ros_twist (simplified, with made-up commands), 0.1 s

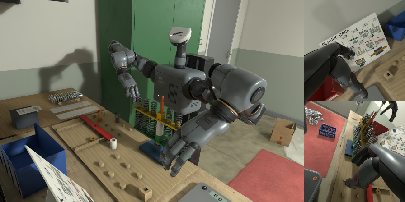R 352 -25 1094, -16 2 -99, 19 98 -1, 49, tips 17 14 124, 27 80 125, 6 80 125, -13 40 67. L 560 532 1173, 0 -26 -97, -100 1 0, 96, tips 17 13 122, 29 -106 123, 6 -107 125, -18 -107 121. Camera 898 808 1486, -59 -72 -38, -79 61 6

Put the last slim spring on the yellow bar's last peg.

right_twist: {linear: {x: 0.062, y: -0.160, z: -0.147}, angular: {x: 0.05, y: 0.05, z: 0.30}}
right_gripper: {position: 0.049}
right_thumb: {thumb_x: 0.000, thumb_y: 0.000, thumb_z: 0.000}
right_index: {index_x: 0.000, index_y: 0.000, index_z: 0.000}
right_middle: {middle_x: 0.000, middle_y: 0.000, middle_z: 0.000}
right_ring: {ring_x: 0.000, ring_y: 0.000, ring_z: 0.000}
left_twist: {linear: {x: 0.000, y: 0.000, z: 0.000}, angular: {x: 0.00, y: 0.00, z: 0.00}}
left_gripper: {position: 0.096}
left_thumb: {thumb_x: 0.000, thumb_y: 0.000, thumb_z: 0.000}
left_index: {index_x: 0.000, index_y: 0.000, index_z: 0.000}
left_middle: {middle_x: 0.000, middle_y: 0.000, middle_z: 0.000}
left_ring: {ring_x: 0.000, ring_y: 0.000, ring_z: 0.000}
